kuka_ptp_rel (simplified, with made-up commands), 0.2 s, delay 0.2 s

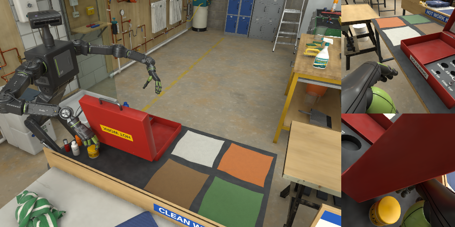R joints 72 74 -90 100 53 -47 51, 509 -408 80, 0 0 -100, 99 -15 0, 75, tips 15 1 125, 23 92 125, 6 91 126, -10 40 66, -22 39 60. L joints 75 39 -79 55 120 -51 -5, 642 187 149, -19 -58 -79, -96 29 2, 96, tips 15 12 123, 21 -106 124, 4 -106 125, -13 -107 122, -28 -104 102. Torso joints 429. Base. Camera 1242 -1271 996, -24 79 -56, 95 30 1

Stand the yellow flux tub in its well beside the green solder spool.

R: PTP_REL {A1 -0.28, A2 -0.35, A3 -0.04, A4 -0.20, A5 -0.40, A6 0.14, A7 0.39}
